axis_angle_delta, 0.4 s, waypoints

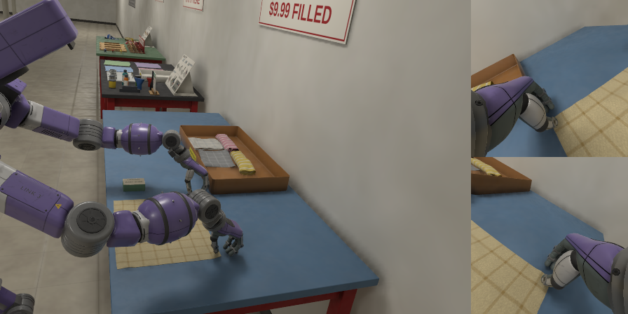R 701 -141 22, -5 17 -98, 98 18 -2, 19, tips 15 30 124, 21 64 125, 4 64 125, -13 64 121. L 701 203 23, -5 -21 -98, -99 17 1, 18, tips 15 -30 125, 21 -64 125, 4 -64 126, -12 -64 121. Base. Camera 363 -1011 694, 34 86 -37, 94 -32 12

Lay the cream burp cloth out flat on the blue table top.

right position: 0.7 -0.1 2.1; rotation: 0.00 -1.00 0.00 1.0; gripper: 2.3; thumb: 0.0 -0.2 0.0; index: 0.0 0.1 0.0; middle: 0.0 0.2 0.0; ring: 0.0 0.2 0.0
left position: 0.6 0.2 2.2; rotation: 0.17 -0.98 -0.14 0.4; gripper: 2.3; thumb: 0.0 0.2 0.0; index: 0.0 -0.2 0.0; middle: 0.0 -0.2 0.0; ring: 0.0 -0.2 0.0
base: 0.0 0.0 0.0
